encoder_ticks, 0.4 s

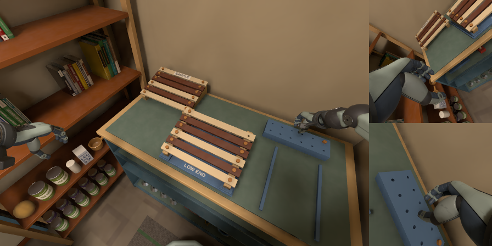R joints 110 62 48 71 34 -1 -67, 589 -500 113, 3 -4 -100, 99 -16 3, 24, tips 13 21 104, 20 58 106, 5 58 105, -8 34 55. L joints 170 17 -46 124 -32 -19 -53, 396 378 258, 1 -1 -100, -94 34 -1, 45, tips 13 -11 104, 18 -68 105, 3 -68 106, -11 -68 102. Torso joints 740. Base. Head 0 49. Camera 132 -1 670, 66 0 -75, 0 -100 0
3300,2750,2594,2856,2431,2040,1283,24,13,21,104,20,58,106,5,58,105,-8,34,55,3984,2245,1525,3463,1683,1837,1440,45,13,-11,104,18,-68,105,3,-68,106,-11,-68,102,740,0,0,2048,2048,2603

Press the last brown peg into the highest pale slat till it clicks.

3231,2735,2559,2614,2390,1880,1281,24,13,21,104,20,58,106,5,58,105,-8,34,55,3983,2246,1526,3462,1683,1837,1440,45,13,-10,104,18,-68,105,3,-68,106,-11,-68,102,740,0,0,2048,2047,2601
